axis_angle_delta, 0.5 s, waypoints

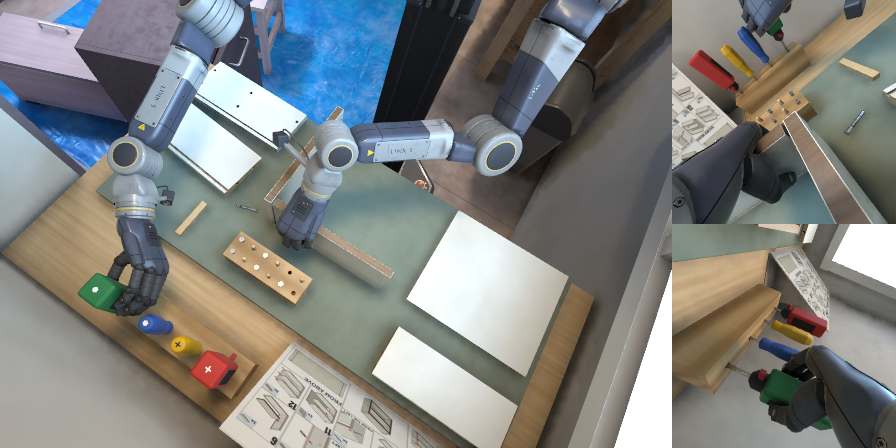R 779 -294 164, 93 -20 -31, 21 98 1, 36, tips 15 20 124, 21 71 125, 4 72 125, -12 72 122, -28 71 109. L 517 -94 65, -5 1 -100, -98 20 5, 9, tips 16 -31 123, 22 -56 125, 6 -56 124, -12 -56 121, -27 -55 109. Base. Camera 762 39 840, -35 -7 -93, -38 92 7

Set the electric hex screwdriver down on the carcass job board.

right position: -1.2 0.3 5.9; rotation: 0.97 -0.23 0.10 0.4; gripper: 2.2; thumb: 0.2 3.0 -0.9; index: -0.1 -1.5 -0.4; middle: 0.0 -0.8 -0.2; ring: 0.0 -0.3 -0.1; little: 0.0 -0.2 0.0
left position: -0.1 0.0 -0.2; rotation: -0.21 0.96 0.17 0.3; gripper: 0.0; thumb: 0.0 -3.9 -2.0; index: -0.3 2.4 -1.3; middle: -0.1 1.7 -1.1; ring: 0.0 0.6 -0.3; little: 0.1 0.2 -0.1
